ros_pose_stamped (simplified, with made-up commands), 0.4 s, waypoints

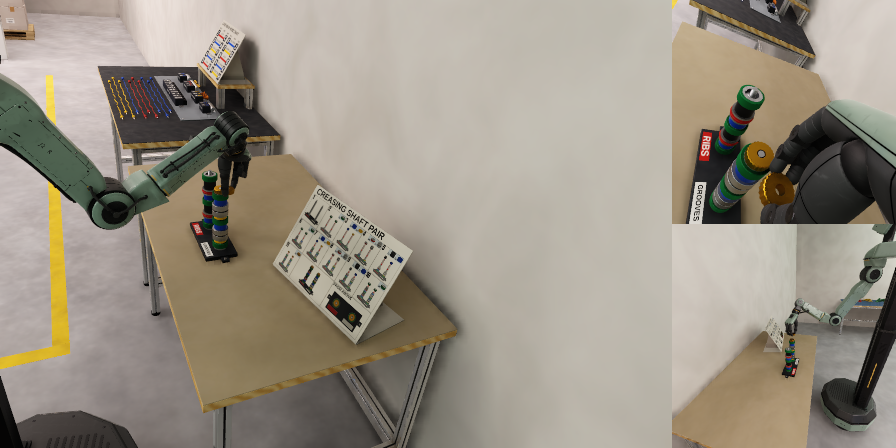R 549 348 268, -7 1 -100, 27 96 -1, 32, tips 19 28 148, 31 79 150, 8 80 150, -13 52 67. Base. Camera 499 -971 947, 25 82 -51, 97 -22 13
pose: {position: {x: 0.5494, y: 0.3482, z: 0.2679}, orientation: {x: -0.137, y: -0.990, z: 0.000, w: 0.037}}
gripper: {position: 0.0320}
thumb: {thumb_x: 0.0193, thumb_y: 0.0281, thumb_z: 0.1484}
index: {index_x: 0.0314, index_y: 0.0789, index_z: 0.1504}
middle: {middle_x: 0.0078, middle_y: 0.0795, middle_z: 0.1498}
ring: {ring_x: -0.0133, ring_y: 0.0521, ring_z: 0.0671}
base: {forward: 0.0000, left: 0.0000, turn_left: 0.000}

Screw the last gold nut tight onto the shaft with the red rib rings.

pose: {position: {x: 0.5342, y: 0.4587, z: 0.2793}, orientation: {x: 0.088, y: -0.996, z: 0.002, w: 0.019}}
gripper: {position: 0.0173}
thumb: {thumb_x: 0.0207, thumb_y: 0.0445, thumb_z: 0.1448}
index: {index_x: 0.0294, index_y: 0.0689, index_z: 0.1474}
middle: {middle_x: 0.0073, middle_y: 0.0731, middle_z: 0.1474}
ring: {ring_x: -0.0133, ring_y: 0.0522, ring_z: 0.0672}
base: {forward: -0.0001, left: 0.0000, turn_left: 0.000}
